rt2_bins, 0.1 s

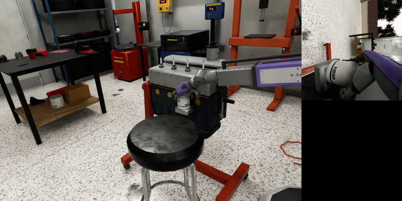R 395 -678 790, -37 -52 -77, 82 -57 -1, 86, tips 15 -3 122, 23 98 121, 6 98 123, -9 31 77, -18 31 69. Camera 941 360 1300, -28 -87 -40, -94 34 -9

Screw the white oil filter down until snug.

0 127 128 128 127 128 144 21 128 128 128 128 128 128 128 128 128 128 128 128 128 128 128
